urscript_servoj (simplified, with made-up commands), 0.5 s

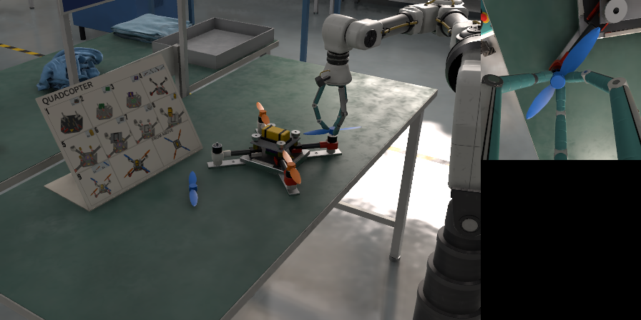R joints 86 78 -82 143 88 -91 115, 398 -298 83, 0 0 -100, 64 -76 0, 15, tips 0 -20 199, 11 5 199, -9 5 199. Torso joints 296. Base. Camera 74 1193 817, 33 -81 -49, -93 -38 0
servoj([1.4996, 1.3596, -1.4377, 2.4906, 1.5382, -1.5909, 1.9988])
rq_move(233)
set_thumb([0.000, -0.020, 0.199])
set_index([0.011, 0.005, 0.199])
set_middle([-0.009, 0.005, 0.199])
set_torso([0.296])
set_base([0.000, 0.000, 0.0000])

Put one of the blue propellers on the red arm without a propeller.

servoj([1.4910, 1.3633, -1.4423, 2.4923, 1.5251, -1.5793, 2.0012])
rq_move(255)
set_thumb([0.000, -0.005, 0.195])
set_index([-0.005, -0.009, 0.191])
set_middle([0.003, -0.004, 0.194])
set_base([0.000, 0.000, -0.0001])
